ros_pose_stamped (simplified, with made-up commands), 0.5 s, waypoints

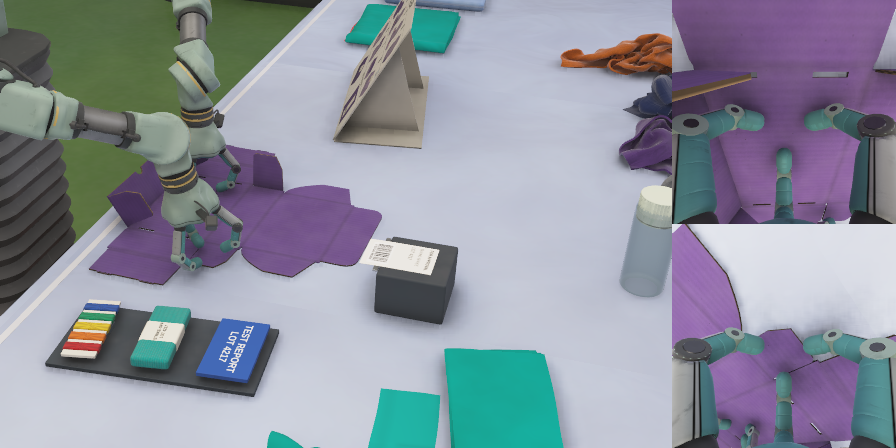R 631 -168 814, 20 16 -97, -93 -28 -24, 45, tips 0 -31 132, 26 15 132, -27 15 133. L 533 51 803, 3 0 -100, 89 46 2, 46, tips 0 31 132, 27 -15 132, -27 -15 133. Base. Camera 1157 -1378 1656, -21 83 -51, 97 26 3
right_pose: {position: {x: 0.6309, y: -0.1678, z: 0.8143}, orientation: {x: -0.800, y: 0.585, z: -0.032, w: 0.126}}
right_gripper: {position: 0.0455}
right_thumb: {thumb_x: 0.0000, thumb_y: -0.0309, thumb_z: 0.1325}
right_index: {index_x: 0.0264, index_y: 0.0151, index_z: 0.1320}
right_middle: {middle_x: -0.0269, middle_y: 0.0153, middle_z: 0.1326}
left_pose: {position: {x: 0.5332, y: 0.0514, z: 0.8028}, orientation: {x: 0.520, y: 0.854, z: 0.006, w: 0.012}}
left_gripper: {position: 0.0462}
left_thumb: {thumb_x: 0.0000, thumb_y: 0.0314, thumb_z: 0.1323}
left_index: {index_x: 0.0268, index_y: -0.0155, index_z: 0.1323}
left_middle: {middle_x: -0.0269, middle_y: -0.0154, middle_z: 0.1327}
base: {forward: 0.0000, left: 0.0000, turn_left: 0.000}

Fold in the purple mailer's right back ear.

right_pose: {position: {x: 0.6331, y: -0.1573, z: 0.8041}, orientation: {x: -0.801, y: 0.585, z: -0.031, w: 0.125}}
right_gripper: {position: 0.0457}
right_index: {index_x: 0.0265, index_y: 0.0149, index_z: 0.1322}
right_middle: {middle_x: -0.0268, middle_y: 0.0153, middle_z: 0.1327}
left_pose: {position: {x: 0.5323, y: 0.0516, z: 0.7873}, orientation: {x: 0.520, y: 0.854, z: 0.010, w: 0.015}}
left_gripper: {position: 0.0631}
left_thumb: {thumb_x: 0.0000, thumb_y: 0.0314, thumb_z: 0.1322}
left_index: {index_x: 0.0379, index_y: -0.0235, index_z: 0.1403}
left_middle: {middle_x: -0.0372, middle_y: -0.0173, middle_z: 0.1381}
base: {forward: -0.0001, left: 0.0001, turn_left: 0.000}
